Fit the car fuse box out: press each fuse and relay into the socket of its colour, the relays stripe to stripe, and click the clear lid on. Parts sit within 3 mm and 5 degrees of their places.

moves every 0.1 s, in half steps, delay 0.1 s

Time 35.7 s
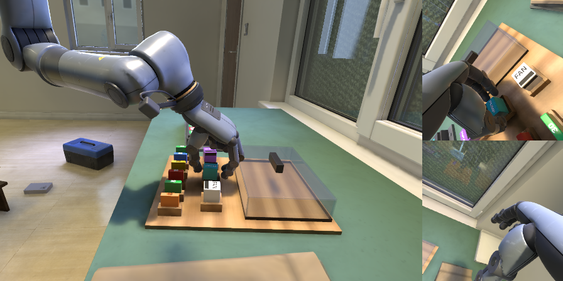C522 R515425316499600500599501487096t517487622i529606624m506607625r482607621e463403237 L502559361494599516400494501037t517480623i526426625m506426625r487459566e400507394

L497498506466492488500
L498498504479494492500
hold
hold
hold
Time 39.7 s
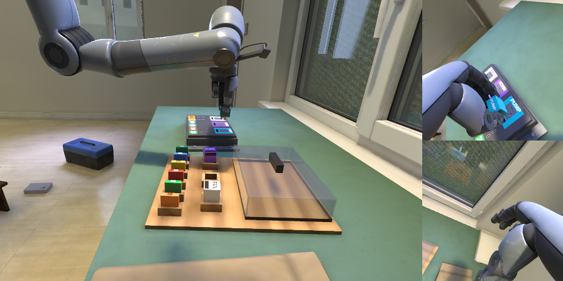C522 R515425316499600500599501487096t517487622i529606624m506607625r482607621e463403237 L511544423500600499509499400021t516472623i525435624m506434624r486457557e423508394

L502516514
L500516504
L500510500500500500500
hold
hold
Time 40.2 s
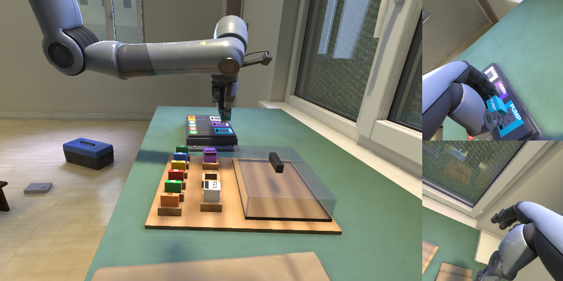C522 R515425316499600500599501487096t517487622i529606624m506607625r482607621e463403237 L511546424500600499510499401021t516472623i525435624m506434624r486457557e424507394

L498508496502498498500
L495516493502494498500
L495520495t510452472
L498518498
L500514500
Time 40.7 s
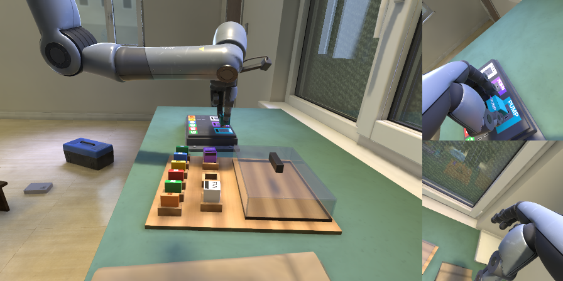C522 R515425316499600500599501487096t517487622i529606624m506607625r482607621e463403237 L510550423501600500513500401021t517472623i525435624m506435624r486457557e423508393

L500510500
L500508500
L500508500
L500510498
L500510498
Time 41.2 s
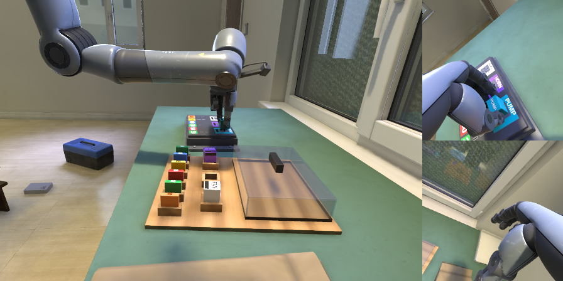C522 R515425316499600500599501487096t517487622i529606624m506607625r482607621e463403237 L510552423501600500513500401021t517472623i525435624m506435624r486457557e423508392

L500510498500500500500
hold
L500510500
hold
L500512500
L500520498e499498510
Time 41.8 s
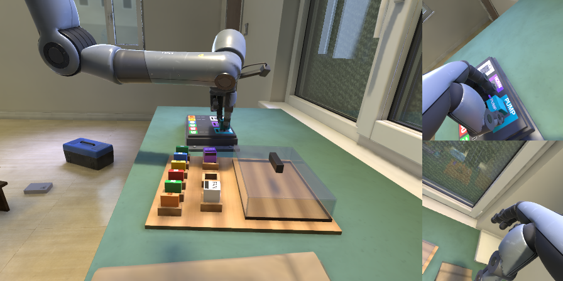C522 R515425316499600501599501487096t517487622i529606624m506607625r482607621e463403237 L510553423502600501513500401021t517472623i525435624m506435624r486457557e423508392

L500530498e498496514
L498534500
L498538500t508452472i498527489m500526487
L500538500
hold
